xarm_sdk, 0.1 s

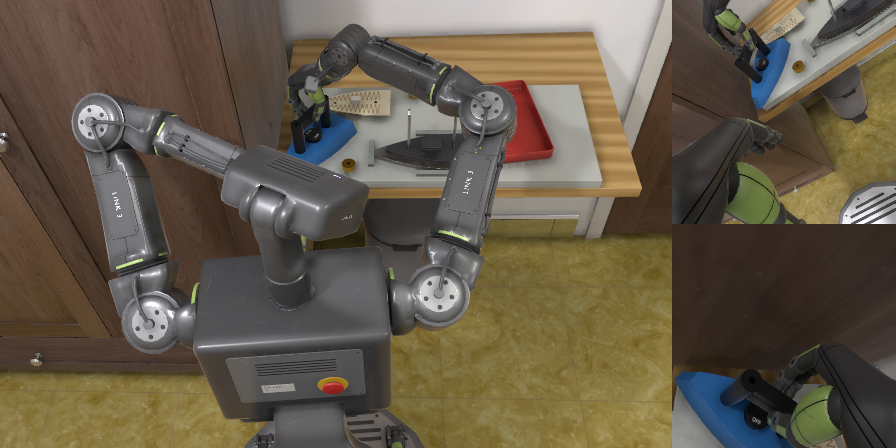R 551 -26 124, 0 1 -100, 60 80 0, 18, tips 15 32 124, 23 64 125, 6 64 125, -10 43 56, -22 42 51. L 231 -7 131, -12 0 -99, -99 0 12, 96, tips 15 12 123, 21 -106 124, 4 -106 125, -13 -107 122, -28 -104 102. Base. Camera -554 -101 1074, 64 3 -77, -4 -100 -7
right.set_servo_cartesian([551.4, -25.9, 124.4, 179.8, -0.3, 143.0])
right.set_gripper_position(155)
right.move_thumb(14.6, 31.5, 124.2)
right.move_index(22.8, 64.0, 125.5)
right.move_middle(6.1, 64.1, 124.9)
right.move_ring(-10.1, 43.2, 55.7)
right.move_little(-21.9, 42.0, 50.7)
left.set_servo_cartesian([230.6, -6.5, 131.4, 173.0, 0.1, -89.9])
left.set_gripper_position(850)
left.move_thumb(15.1, 12.0, 123.1)
left.move_index(21.1, -105.7, 124.2)
left.move_middle(4.0, -106.2, 125.3)
left.move_ring(-12.5, -106.9, 121.5)
left.move_little(-28.1, -104.4, 102.2)
base.move(0.0, 0.0, 0.0)

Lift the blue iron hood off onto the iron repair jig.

right.set_servo_cartesian([551.1, -25.1, 125.8, 179.7, -0.3, 143.0])
right.set_gripper_position(169)
right.move_thumb(14.6, 30.0, 124.1)
right.move_index(22.3, 66.6, 125.4)
right.move_middle(6.0, 66.2, 125.0)
right.move_ring(-10.2, 43.5, 55.5)
right.move_little(-21.5, 42.0, 50.7)
left.set_servo_cartesian([230.3, -6.8, 131.9, 173.1, 0.1, -89.9])
